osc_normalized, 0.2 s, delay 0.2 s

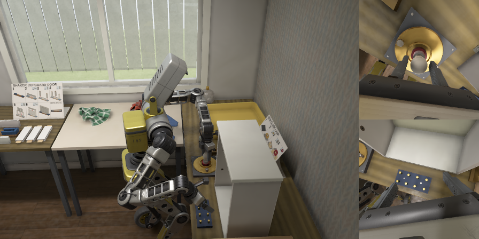R 187 -437 161, 55 15 -82, 26 -97 0, 110. L 329 -51 87, 0 0 -100, 21 -98 0, 51. Base. Camera -136 -1310 1231, 20 81 -55, 97 -24 -1

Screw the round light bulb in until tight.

[0.000, 0.000, 0.000, 0.000, 0.000, 0.000, -1.00, 0.000, -0.001, 0.002, -0.001, -0.001, 0.617, 0.08, 0.000, 0.000, 0.000]
